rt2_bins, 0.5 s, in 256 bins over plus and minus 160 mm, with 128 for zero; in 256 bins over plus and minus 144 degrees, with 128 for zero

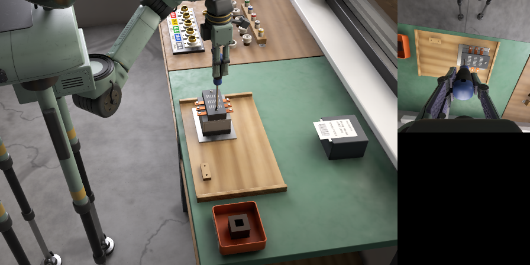R 570 -109 274, 0 0 -100, 2 100 0, 31. Base. Camera 219 -1094 1012, 20 69 -69, 96 -30 -1

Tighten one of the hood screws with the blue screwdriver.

0 125 129 128 128 128 71 209 128 128 128
